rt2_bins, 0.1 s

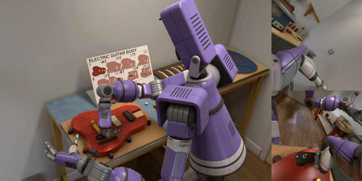R 415 129 99, 0 0 -100, -49 87 0, 0, tips 17 37 106, 19 52 108, 7 44 63, -10 43 57. L 431 432 309, 72 -70 0, -69 -71 12, 96, tips 15 12 123, 21 -106 124, 4 -106 125, -13 -107 122. Base. Camera -190 1085 1181, 35 -73 -58, -88 -47 5

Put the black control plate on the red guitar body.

0 128 128 128 128 128 128 255 128 128 128 128 128 128 128 128 128 128 128 128 128 128 128 128 128 128 0 128 128 128 128 128 128 128 128 128 128 128 128 128 128 128
